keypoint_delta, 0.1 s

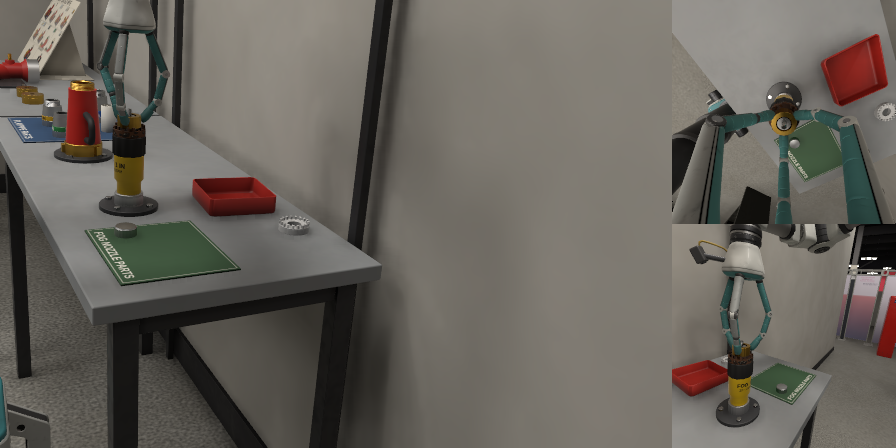R -335 260 1195, 0 100 0, 87 0 -50, 33, tips 0 -22 199, 19 12 199, -21 12 199. Base. Camera 1189, 3 33 94, 99 -10 0

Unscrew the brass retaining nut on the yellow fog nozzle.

R499499499508500471493500529t500516496i484488494m517488494 B500500500
